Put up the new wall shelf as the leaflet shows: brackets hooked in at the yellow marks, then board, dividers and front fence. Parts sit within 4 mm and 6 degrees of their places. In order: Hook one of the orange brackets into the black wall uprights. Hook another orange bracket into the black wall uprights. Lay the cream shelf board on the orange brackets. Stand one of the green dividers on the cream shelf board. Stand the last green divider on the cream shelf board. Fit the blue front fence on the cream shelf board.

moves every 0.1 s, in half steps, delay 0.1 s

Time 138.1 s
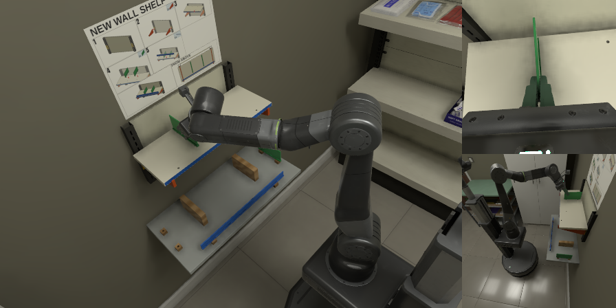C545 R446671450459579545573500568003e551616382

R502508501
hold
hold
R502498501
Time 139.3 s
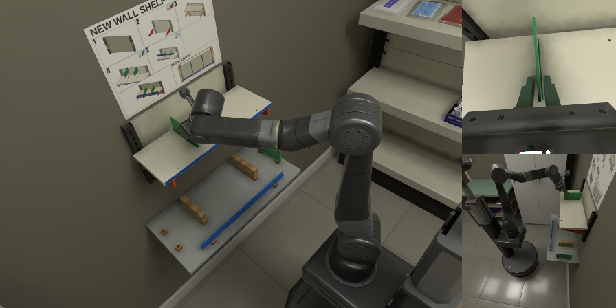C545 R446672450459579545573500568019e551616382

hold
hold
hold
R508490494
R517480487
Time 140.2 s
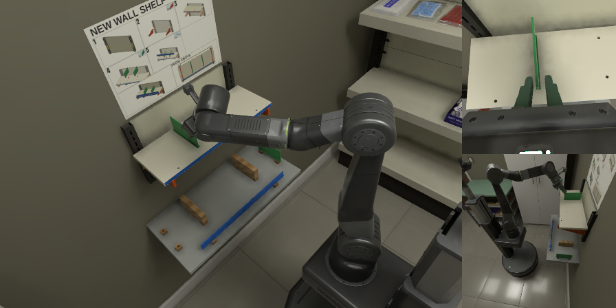C545 R452665446460579547574497568019e559615379

R611504502521514475540
R614510507521514475540
R610526512516510478528
R603542520510506482500
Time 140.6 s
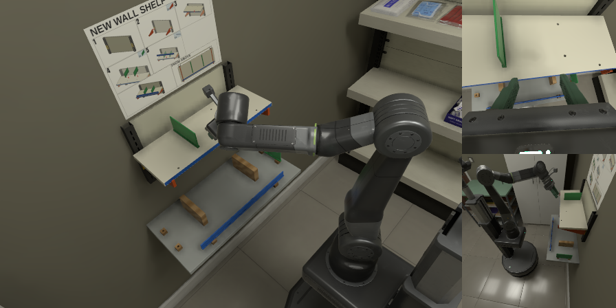C545 R475665445478576561577475558076e573615375

R587562530501502492500
R568576536492496499500
R550584540485492506500
R538590543480490510500
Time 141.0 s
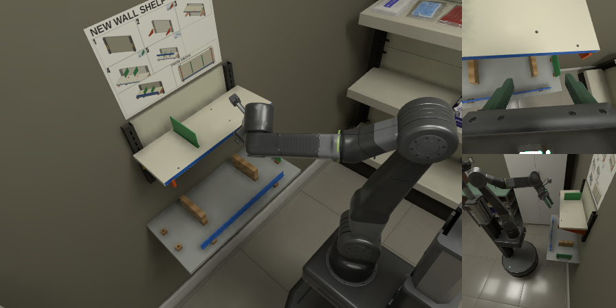C545 R494678451483576563576469558085e582616371

R531592544477488511500
R527594545477486513500
R524594546477486513500
R524590546478488514500
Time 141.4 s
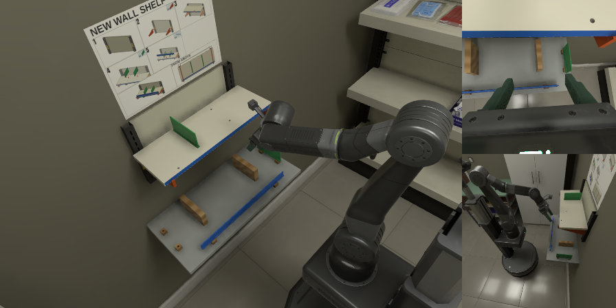C545 R502698460471583547572486568085e576615370

R526588549482492511500
R527588551485494508500
R528588556490496505500
R529586558492500504500
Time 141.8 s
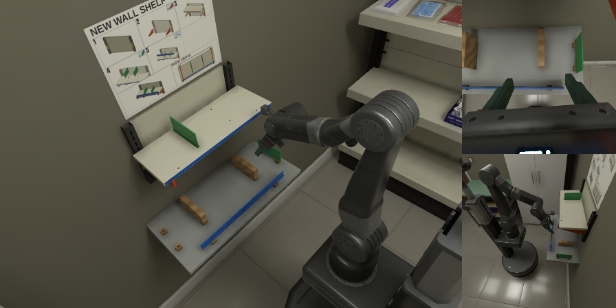C545 R507718471461586533567503574085e563615383

R529584563498504499500
R531580565503508497500
R529572563506510496500
R526564555506510494500
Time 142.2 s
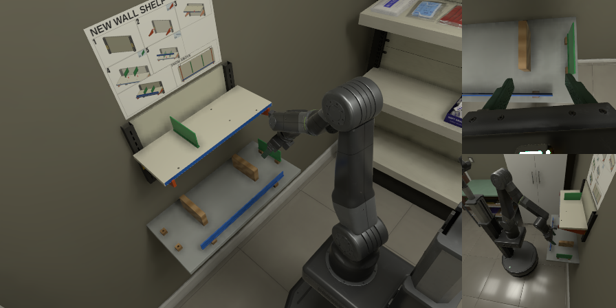C545 R513736485461587532569505572085e554619403

R519546538504508495500
R511526523503504497500
R505510510503502499500
hold
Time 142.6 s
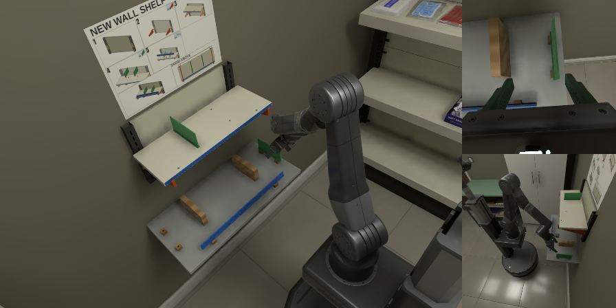C545 R518747495466587536573501568085e549624415

R501498498
hold
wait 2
R499500497
R499500496
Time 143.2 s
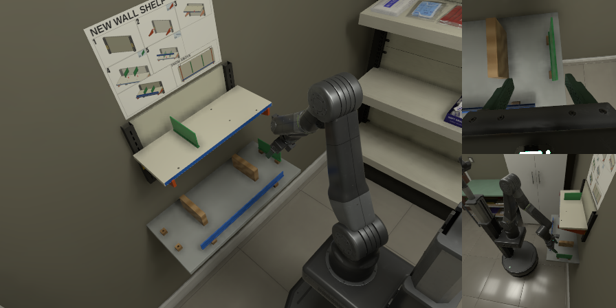C545 R518748495466587536573500568085e549624416

hold
hold
hold
R502502507504500501460
R506506515505500504460
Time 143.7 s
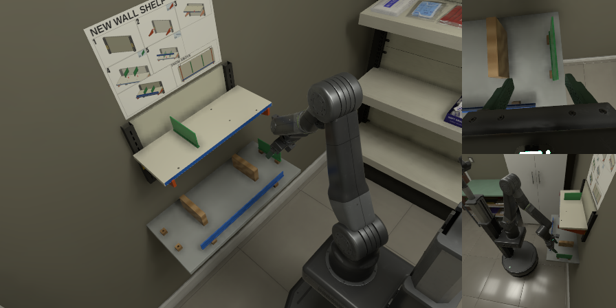C545 R518748495466587537573500568085e549624416

R514516528508500507460
R518524540511500510460
R512534540511500510472
R502540532508500507500
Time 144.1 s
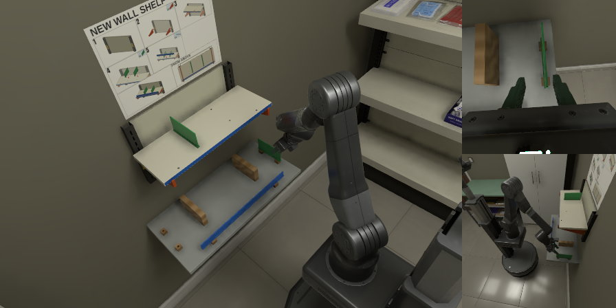C545 R521752502461582542573500568045e550627422

R495540521
R491536514
R491528508
R492520504
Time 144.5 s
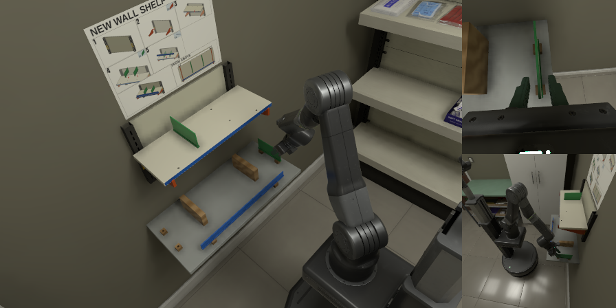C545 R519761507459580544573500568030e549632432

hold
hold
hold
hold
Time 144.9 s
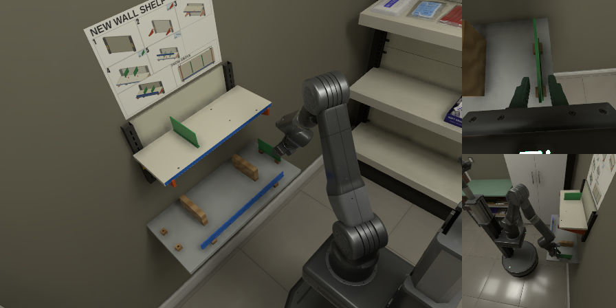C545 R519763507459580544573500568030e548634435

R501498498500500500470
hold
hold
hold
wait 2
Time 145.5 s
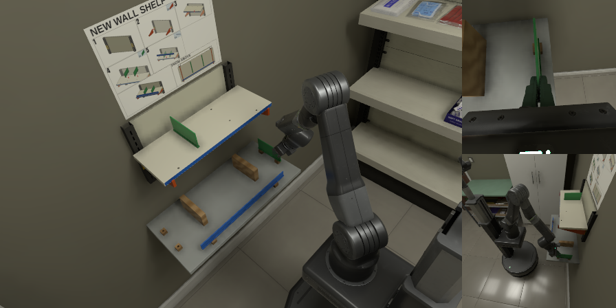C545 R519763507459580544573500568003e548634435

hold
R499492497
R499482497
R501470498
R503460497
